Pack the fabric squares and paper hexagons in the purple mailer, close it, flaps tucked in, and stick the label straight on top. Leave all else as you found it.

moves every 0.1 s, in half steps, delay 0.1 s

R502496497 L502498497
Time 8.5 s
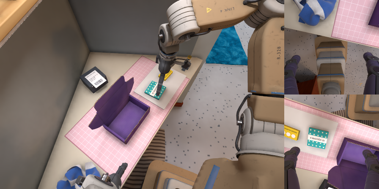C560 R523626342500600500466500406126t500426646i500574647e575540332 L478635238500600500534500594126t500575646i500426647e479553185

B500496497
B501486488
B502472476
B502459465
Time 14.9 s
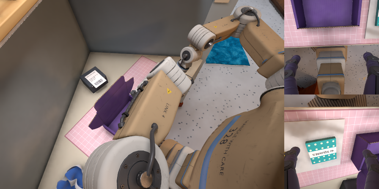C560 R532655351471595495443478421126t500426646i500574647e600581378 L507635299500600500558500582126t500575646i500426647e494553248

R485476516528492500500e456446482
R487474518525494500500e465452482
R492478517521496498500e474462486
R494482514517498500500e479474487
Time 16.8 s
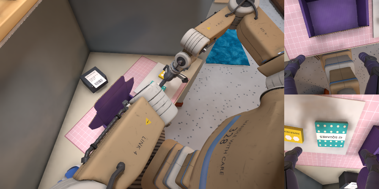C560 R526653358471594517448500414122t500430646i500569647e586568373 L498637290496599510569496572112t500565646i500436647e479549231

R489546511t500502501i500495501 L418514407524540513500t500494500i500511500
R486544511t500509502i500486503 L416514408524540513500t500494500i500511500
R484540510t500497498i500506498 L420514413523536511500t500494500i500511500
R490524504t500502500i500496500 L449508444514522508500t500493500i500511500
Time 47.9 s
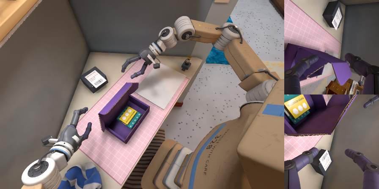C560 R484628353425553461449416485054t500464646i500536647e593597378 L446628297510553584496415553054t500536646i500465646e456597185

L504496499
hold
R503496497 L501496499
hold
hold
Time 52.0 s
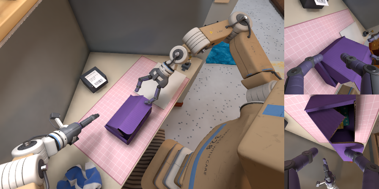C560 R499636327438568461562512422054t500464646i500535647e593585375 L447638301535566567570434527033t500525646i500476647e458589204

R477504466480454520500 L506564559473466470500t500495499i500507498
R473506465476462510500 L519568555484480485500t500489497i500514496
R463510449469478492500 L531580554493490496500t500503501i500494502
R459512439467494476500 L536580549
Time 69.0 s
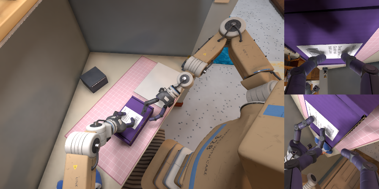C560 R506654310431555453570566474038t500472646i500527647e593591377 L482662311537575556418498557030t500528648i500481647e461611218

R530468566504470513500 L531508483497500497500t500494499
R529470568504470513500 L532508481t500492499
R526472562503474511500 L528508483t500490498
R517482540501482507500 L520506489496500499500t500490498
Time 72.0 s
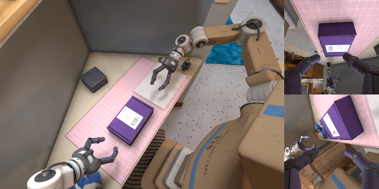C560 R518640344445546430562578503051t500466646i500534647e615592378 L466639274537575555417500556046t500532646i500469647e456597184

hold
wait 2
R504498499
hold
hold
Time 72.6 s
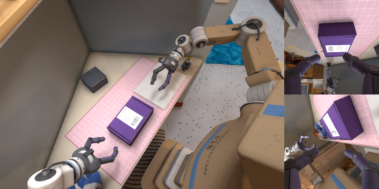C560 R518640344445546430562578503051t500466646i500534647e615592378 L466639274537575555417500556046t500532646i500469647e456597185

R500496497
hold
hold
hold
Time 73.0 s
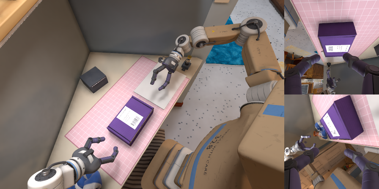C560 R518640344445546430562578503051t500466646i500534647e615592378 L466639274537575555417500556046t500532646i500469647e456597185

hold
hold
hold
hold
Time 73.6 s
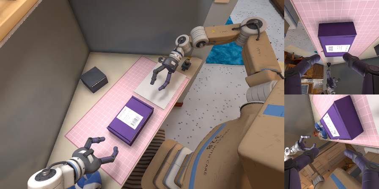C560 R518640344445546430562578503051t500466646i500534647e615592378 L466639274537575555417500556046t500532646i500469647e456597185

done
